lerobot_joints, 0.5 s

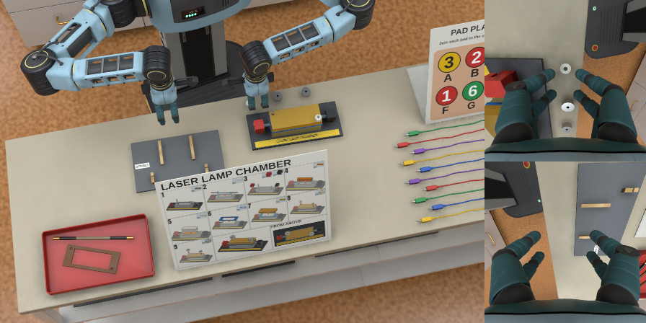R joints 101 62 -78 129 -73 103 -98, 350 -201 937, 0 0 -100, 98 -21 0, 70, tips 19 -43 131, 19 43 131, -19 43 131, -19 -43 131. L joints 93 31 -91 118 -88 89 -104, 366 49 835, 0 0 -100, -98 20 0, 28, tips 19 22 131, 19 -22 131, -19 -22 131, -19 22 131. Torso joints 559. Base. Camera 1239 -310 2625, -36 13 -92, 36 93 -1
{"right_j1.pos": 100.6, "right_j2.pos": 62.3, "right_j3.pos": -77.9, "right_j4.pos": 129.2, "right_j5.pos": -72.6, "right_j6.pos": 103.1, "right_j7.pos": -98.5, "right_grip.pos": 63, "right_thumb_x.pos": 18.5, "right_thumb_y.pos": -42.9, "right_thumb_z.pos": 130.7, "right_index_x.pos": 18.6, "right_index_y.pos": 43.3, "right_index_z.pos": 131.1, "right_middle_x.pos": -18.6, "right_middle_y.pos": 43.1, "right_middle_z.pos": 131.0, "right_ring_x.pos": -18.6, "right_ring_y.pos": -42.8, "right_ring_z.pos": 131.0, "left_j1.pos": 92.9, "left_j2.pos": 30.5, "left_j3.pos": -91.1, "left_j4.pos": 117.8, "left_j5.pos": -87.7, "left_j6.pos": 89.3, "left_j7.pos": -104.3, "left_grip.pos": 25, "left_thumb_x.pos": 18.9, "left_thumb_y.pos": 21.8, "left_thumb_z.pos": 130.9, "left_index_x.pos": 18.6, "left_index_y.pos": -22.2, "left_index_z.pos": 131.5, "left_middle_x.pos": -18.6, "left_middle_y.pos": -21.8, "left_middle_z.pos": 131.1, "left_ring_x.pos": -18.6, "left_ring_y.pos": 21.6, "left_ring_z.pos": 131.0, "t1.pos": 558.6, "forward.pos": 0.0, "left.pos": 0.0, "turn_left.pos": 0.0}

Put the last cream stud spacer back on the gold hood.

{"right_j1.pos": 100.6, "right_j2.pos": 62.3, "right_j3.pos": -77.9, "right_j4.pos": 129.1, "right_j5.pos": -72.5, "right_j6.pos": 103.1, "right_j7.pos": -98.5, "right_grip.pos": 63, "right_thumb_x.pos": 18.5, "right_thumb_y.pos": -43.2, "right_thumb_z.pos": 130.7, "right_index_x.pos": 18.6, "right_index_y.pos": 43.2, "right_index_z.pos": 131.0, "right_middle_x.pos": -18.6, "right_middle_y.pos": 42.8, "right_middle_z.pos": 131.0, "right_ring_x.pos": -18.6, "right_ring_y.pos": -43.8, "right_ring_z.pos": 131.0, "left_j1.pos": 91.0, "left_j2.pos": 30.6, "left_j3.pos": -93.1, "left_j4.pos": 117.9, "left_j5.pos": -90.6, "left_j6.pos": 87.3, "left_j7.pos": -104.2, "left_grip.pos": 25, "left_thumb_x.pos": 18.9, "left_thumb_y.pos": 21.6, "left_thumb_z.pos": 130.8, "left_index_x.pos": 18.6, "left_index_y.pos": -22.0, "left_index_z.pos": 131.4, "left_middle_x.pos": -18.6, "left_middle_y.pos": -21.9, "left_middle_z.pos": 131.0, "left_ring_x.pos": -18.6, "left_ring_y.pos": 21.9, "left_ring_z.pos": 131.1, "t1.pos": 558.7, "forward.pos": 0.1, "left.pos": 0.1, "turn_left.pos": 0.0}
